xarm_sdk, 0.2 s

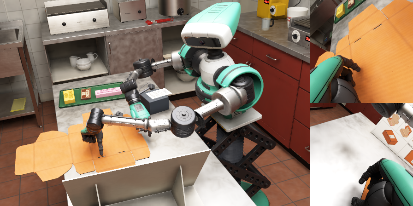R 427 55 28, -7 10 -99, -9 99 11, 18, tips 15 24 124, 15 70 126, 6 43 74, -10 40 66, -22 39 60. L 656 61 17, 1 1 -100, -16 99 0, 61, tips 15 5 124, 15 -99 125, 6 -43 75, -10 -40 66, -22 -39 59. Base. Camera 749 1283 842, -25 -85 -47, -95 32 -6
right.set_servo_cartesian([427.3, 55.4, 28.2, 173.7, -3.2, -174.6])
right.set_gripper_position(156)
right.move_thumb(15.0, 24.1, 123.9)
right.move_index(15.4, 70.3, 125.7)
right.move_middle(5.9, 43.3, 74.0)
right.move_ring(-9.8, 40.0, 65.8)
right.move_little(-21.7, 39.2, 59.9)
left.set_servo_cartesian([656.1, 61.2, 16.5, 179.8, 0.5, -170.9])
left.set_gripper_position(539)
left.move_thumb(14.8, 4.8, 124.5)
left.move_index(15.3, -98.6, 125.0)
left.move_middle(5.9, -43.5, 74.5)
left.move_ring(-10.1, -40.2, 66.2)
left.move_little(-21.7, -39.3, 59.4)
base.move(0.0, 0.0, 0.0)

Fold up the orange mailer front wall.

right.set_servo_cartesian([427.3, 55.5, 28.2, 173.7, -3.2, -174.6])
right.set_gripper_position(154)
right.move_thumb(15.2, 24.0, 123.9)
right.move_index(15.4, 69.9, 124.8)
right.move_middle(5.8, 43.4, 74.0)
right.move_ring(-9.8, 40.1, 65.6)
right.move_little(-21.5, 39.2, 60.0)
left.set_servo_cartesian([655.6, 61.9, 9.1, 179.8, 0.5, -170.9])
left.set_gripper_position(535)
left.move_thumb(14.9, 5.1, 124.1)
left.move_index(15.4, -98.2, 124.8)
left.move_middle(5.9, -43.6, 74.8)
left.move_ring(-10.1, -40.3, 65.7)
left.move_little(-21.5, -39.3, 59.4)
base.move(0.0, -0.1, 0.0)
